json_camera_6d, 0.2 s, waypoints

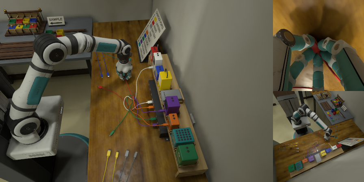R -78 -93 1208, -2 60 80, 24 78 -58, 13, tips 0 -24 146, 11 -4 148, 6 8 146, -7 8 146, -12 -4 148. Base. Camera 906, 1 -63 -78
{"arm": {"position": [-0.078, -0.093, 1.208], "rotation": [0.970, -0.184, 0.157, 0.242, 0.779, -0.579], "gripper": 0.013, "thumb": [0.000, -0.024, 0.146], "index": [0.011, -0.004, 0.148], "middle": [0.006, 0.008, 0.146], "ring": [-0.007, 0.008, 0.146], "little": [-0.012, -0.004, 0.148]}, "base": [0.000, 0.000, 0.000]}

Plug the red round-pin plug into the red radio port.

{"arm": {"position": [-0.078, -0.091, 1.209], "rotation": [0.970, -0.183, 0.158, 0.242, 0.777, -0.581], "gripper": 0.000, "thumb": [0.000, -0.021, 0.144], "index": [0.003, -0.001, 0.143], "middle": [0.003, 0.004, 0.143], "ring": [-0.003, 0.004, 0.143], "little": [-0.004, -0.001, 0.143]}, "base": [0.000, 0.000, 0.000]}
